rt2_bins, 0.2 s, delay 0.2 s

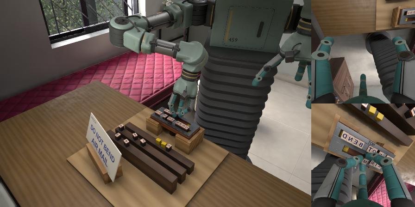R 387 -199 122, 18 -13 -97, -42 -91 5, 11, tips 0 -8 146, 15 7 148, -15 7 148. L 462 110 345, 0 0 -100, 0 -100 0, 142, tips 0 82 147, 71 -41 147, -71 -41 147. Base. Camera 1075 -83 659, -78 -24 -58, -30 95 0

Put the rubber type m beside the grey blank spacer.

0 126 129 128 130 132 128 255 128 128 128 128 128 128 128 128 128 128 128 128 128 128 128 0 128 128 128 128 128 128 128 128 128 128 128 128
